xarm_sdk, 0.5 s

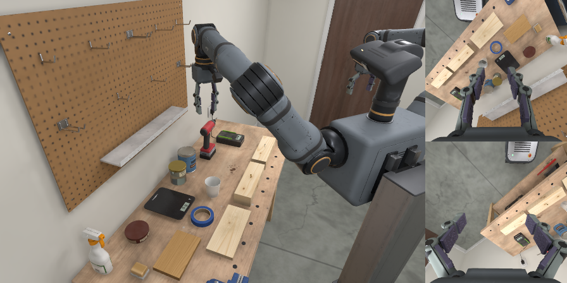R 402 -338 1434, 0 0 -100, 0 100 0, 106. L 377 410 1501, 0 -1 -100, -8 100 -1, 44. Camera -399 707 1874, 79 -32 -52, -38 -92 0
right.set_servo_cartesian([402.1, -338.0, 1434.0, 179.9, 0.1, 180.0])
right.set_gripper_position(850)
left.set_servo_cartesian([377.4, 409.9, 1500.6, -179.6, -0.2, -175.6])
left.set_gripper_position(355)

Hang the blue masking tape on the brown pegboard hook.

right.set_servo_cartesian([402.1, -337.4, 1434.1, 179.9, 0.1, 180.0])
left.set_servo_cartesian([432.8, 446.1, 1415.1, -179.6, -0.2, -166.8])
left.set_gripper_position(356)
